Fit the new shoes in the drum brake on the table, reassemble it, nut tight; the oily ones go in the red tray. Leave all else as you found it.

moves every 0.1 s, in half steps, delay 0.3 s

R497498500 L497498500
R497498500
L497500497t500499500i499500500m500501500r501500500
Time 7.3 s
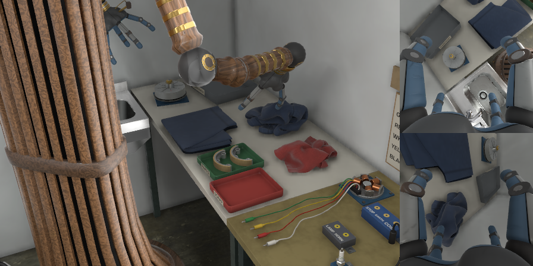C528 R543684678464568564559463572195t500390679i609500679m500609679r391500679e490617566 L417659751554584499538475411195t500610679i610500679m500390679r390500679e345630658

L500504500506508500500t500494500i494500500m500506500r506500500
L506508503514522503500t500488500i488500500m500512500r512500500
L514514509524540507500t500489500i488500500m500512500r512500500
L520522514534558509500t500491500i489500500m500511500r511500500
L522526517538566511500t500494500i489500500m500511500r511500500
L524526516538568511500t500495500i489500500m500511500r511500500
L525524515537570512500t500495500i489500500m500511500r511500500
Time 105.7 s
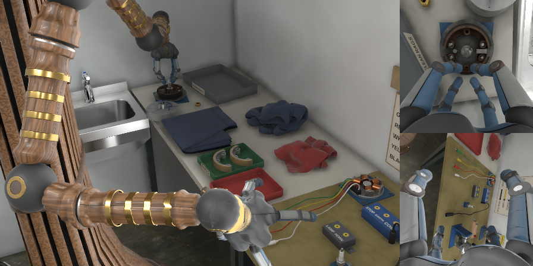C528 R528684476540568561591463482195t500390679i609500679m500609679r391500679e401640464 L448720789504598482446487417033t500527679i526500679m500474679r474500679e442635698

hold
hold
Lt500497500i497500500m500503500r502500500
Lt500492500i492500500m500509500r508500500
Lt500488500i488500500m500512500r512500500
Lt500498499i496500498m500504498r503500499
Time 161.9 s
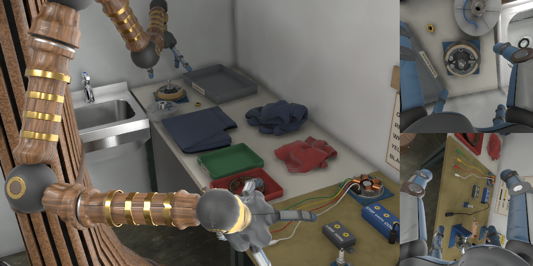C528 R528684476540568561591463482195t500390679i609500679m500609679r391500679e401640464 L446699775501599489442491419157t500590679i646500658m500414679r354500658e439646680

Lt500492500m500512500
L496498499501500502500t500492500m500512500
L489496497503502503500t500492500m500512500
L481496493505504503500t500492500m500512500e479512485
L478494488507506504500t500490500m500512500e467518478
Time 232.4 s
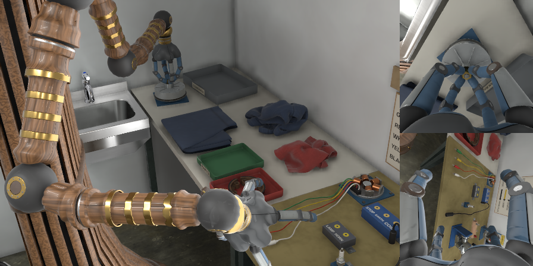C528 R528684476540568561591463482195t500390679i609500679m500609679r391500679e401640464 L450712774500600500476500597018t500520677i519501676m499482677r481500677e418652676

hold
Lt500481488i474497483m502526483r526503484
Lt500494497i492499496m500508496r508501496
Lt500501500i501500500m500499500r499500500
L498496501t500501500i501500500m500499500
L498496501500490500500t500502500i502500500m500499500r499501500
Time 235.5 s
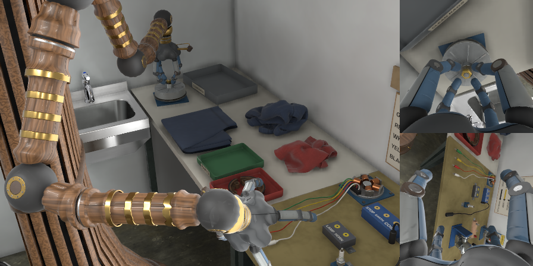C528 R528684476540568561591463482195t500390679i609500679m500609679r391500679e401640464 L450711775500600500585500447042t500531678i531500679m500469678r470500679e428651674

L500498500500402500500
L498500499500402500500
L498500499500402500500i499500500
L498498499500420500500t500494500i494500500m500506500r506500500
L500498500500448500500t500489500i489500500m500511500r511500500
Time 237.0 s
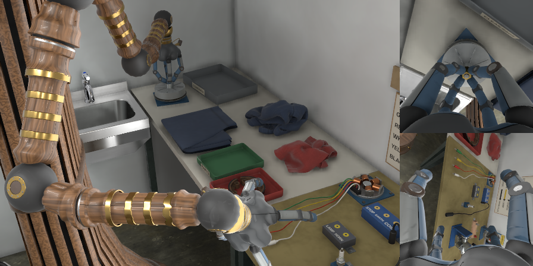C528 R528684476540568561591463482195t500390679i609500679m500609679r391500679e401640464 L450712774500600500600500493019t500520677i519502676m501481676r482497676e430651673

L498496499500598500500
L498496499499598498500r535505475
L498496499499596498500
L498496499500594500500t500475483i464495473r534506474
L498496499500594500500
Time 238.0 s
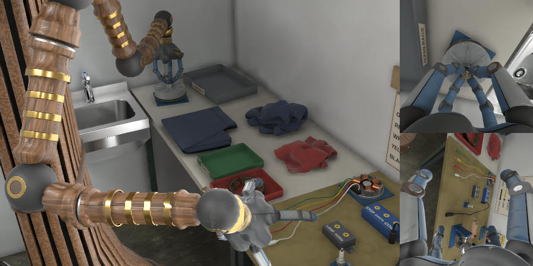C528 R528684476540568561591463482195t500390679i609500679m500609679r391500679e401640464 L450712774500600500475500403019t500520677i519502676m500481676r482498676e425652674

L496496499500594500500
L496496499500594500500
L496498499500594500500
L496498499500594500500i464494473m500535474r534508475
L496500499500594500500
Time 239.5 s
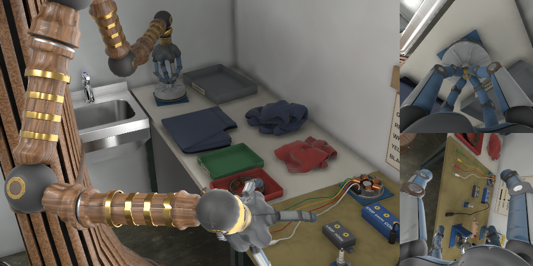C528 R528684476540568561591463482195t500390679i609500679m500609679r391500679e401640464 L450712774501600500460500592019t500519677i517494676m493481676r482506676e418652676

L498494499500488500500t500503500i502504500m503498500r498496500
L498490499500488500500t500506500i506504500m503495500r494497500
L498484499500488500500t500506501i509503501m503493501r491497501
L498478499500490500500t500506502i508502502r492499502
L498472501m502496502
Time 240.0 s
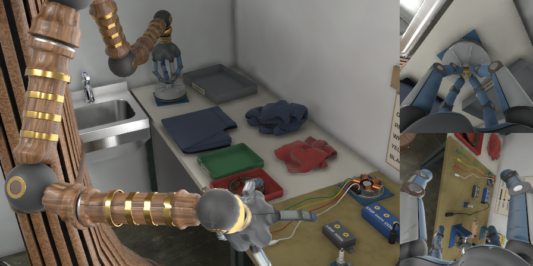C528 R528684476540568561591463482195t500390679i609500679m500609679r391500679e401640464 L450710774501600500454500589030t500526677i523499676m498475677r476501677e418652676

L500468500i503500501m501498501
L500474500
L498482501t500501500
hold
L498496501
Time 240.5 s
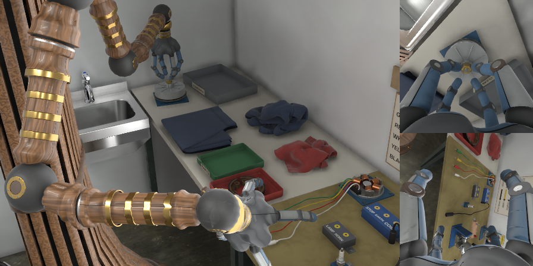C528 R528684476540568561591463482195t500390679i609500679m500609679r391500679e401640464 L450704774501600500451500587040t500530679i530500678m500470678r470500679e419651677

hold
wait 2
L498498499
L498492492504498499500
L500486485508494498500
L501474475515490494500
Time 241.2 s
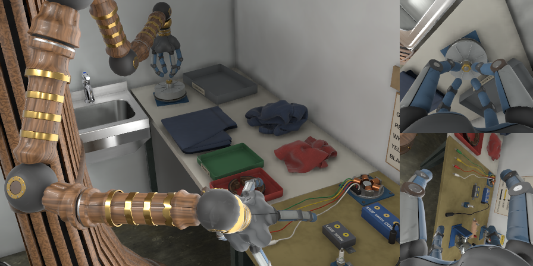C528 R528684476540568561591463482195t500390679i609500679m500609679r391500679e401640464 L450702774501600500451500587041t500531679i531500678m500470678r470500679e419651677

L503460466522488489500
L502452458526486488500
L503450453527486486500
L503452453529486483500
L502452456527484484500
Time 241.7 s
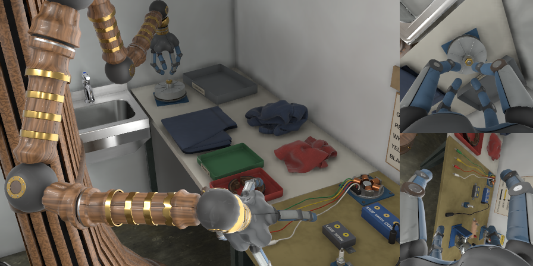C528 R528684476540568561591463482195t500390679i609500679m500609679r391500679e401640464 L451693767507598519442489580041t500531679i531500678m500470678r470500679e415656662

L503456460525486485500
L504460463523488485500
L500470473517492487500
L499482484510494491500
L498492494
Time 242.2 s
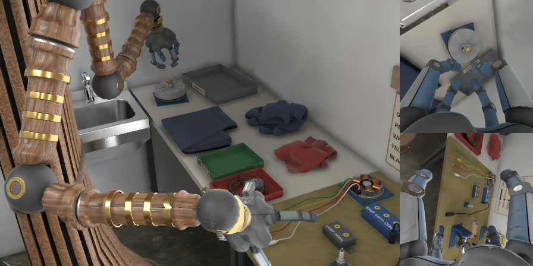C528 R528684475540568561591463482195t500390679i609500679m500609679r391500679e401640464 L453681757516589542431480569041t500531679i531500678m500470678r470500679e408658638

L500498500502500499500
hold
hold
hold
hold
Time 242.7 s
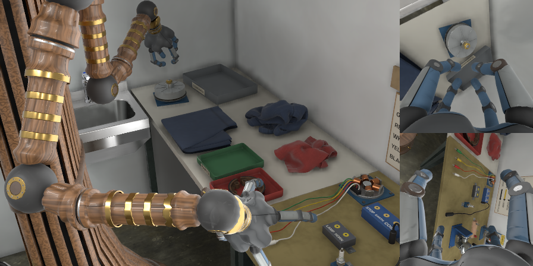C528 R529684476540568561591463482195t500390679i609500679m500609679r391500679e402640464 L453678755518587547428479566041t500531679i531500678m500470678r470500679e406658633

L496502501
L497504503
hold
hold
hold
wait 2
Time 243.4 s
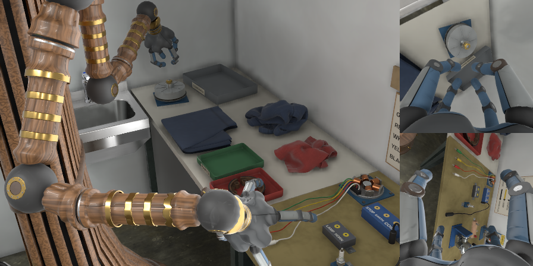C528 R529684475540568561591463482195t500390679i609500679m500609679r391500679e402640464 L453679755518587547428479566041t500531679i531500678m500470678r470500679e406658633

hold
hold
hold
hold
hold
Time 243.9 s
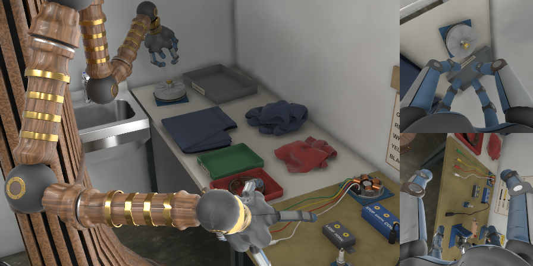C528 R529684475540568561591463482195t500390679i609500679m500609679r391500679e401640464 L453679755518587547428479566041t500531679i531500678m500470678r470500679e406658633

hold
hold
hold
hold
hold
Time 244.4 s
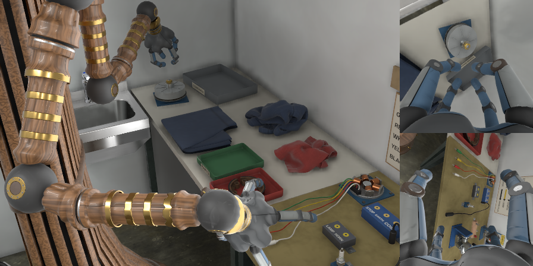C528 R529684475540568561591463482195t500390679i609500679m500609679r391500679e402640464 L453679755518587547428479566041t500531679i531500678m500470678r470500679e406658633

done
